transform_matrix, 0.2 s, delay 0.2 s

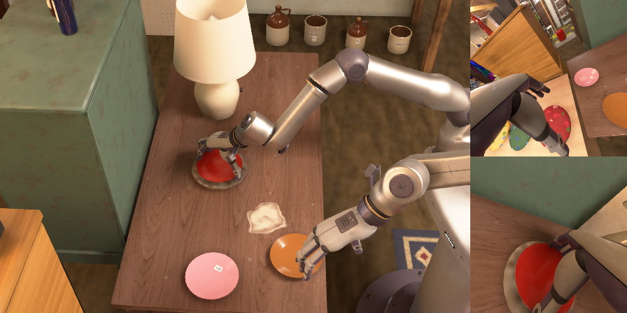R 724 -284 30, 5 -1 -100, 70 -71 4, 106, tips 16 -24 129, 29 119 135, 5 123 135, -18 115 134. L 538 245 284, 0 0 -100, -99 -11 0, 106, tips 17 12 136, 28 -115 137, 5 -116 138, -18 -116 134. Camera 802 874 1286, -8 -68 -72, -99 14 -3
right matrix: 0.710 0.703 0.052 0.724 0.704 -0.710 -0.010 -0.284 0.030 0.044 -0.999 0.030; gripper: 0.106; thumb: 0.016 -0.024 0.129; index: 0.029 0.119 0.135; middle: 0.005 0.123 0.135; ring: -0.018 0.115 0.134
left matrix: 0.114 -0.993 0.004 0.538 -0.993 -0.114 0.001 0.245 -0.001 -0.004 -1.000 0.284; gripper: 0.106; thumb: 0.017 0.012 0.136; index: 0.028 -0.115 0.137; middle: 0.005 -0.116 0.138; ring: -0.018 -0.116 0.134

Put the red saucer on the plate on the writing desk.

right matrix: 0.710 0.703 0.054 0.724 0.704 -0.710 -0.011 -0.284 0.030 0.046 -0.998 0.030; thumb: 0.017 -0.022 0.130; index: 0.029 0.113 0.137; middle: 0.005 0.119 0.136; ring: -0.018 0.113 0.135
left matrix: 0.114 -0.993 0.004 0.538 -0.993 -0.114 0.001 0.245 -0.001 -0.004 -1.000 0.285
